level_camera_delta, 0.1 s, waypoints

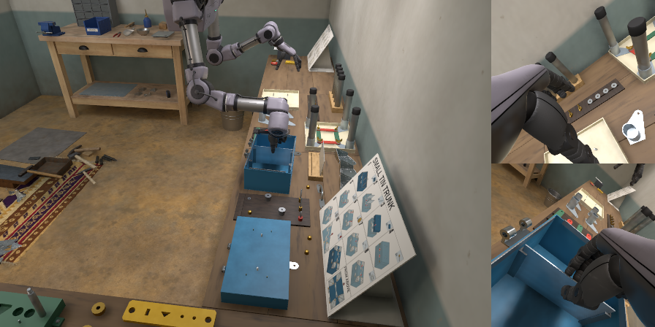R 120 739 1248, 0 99 12, 12 -12 99, 14, tips 15 33 124, 22 61 126, 5 61 125, -11 41 66, -27 38 59. L 232 575 1827, 0 100 0, -99 0 13, 96, tips 15 12 123, 26 -105 124, 5 -106 125, -16 -106 122, -40 -102 103. Base. Camera 1623, 0 55 84, 100 0 0

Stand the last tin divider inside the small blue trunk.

R501475500501500501501t500498500i500500500m500500500r500500499l500500500 L500500500t500500500 B500500500
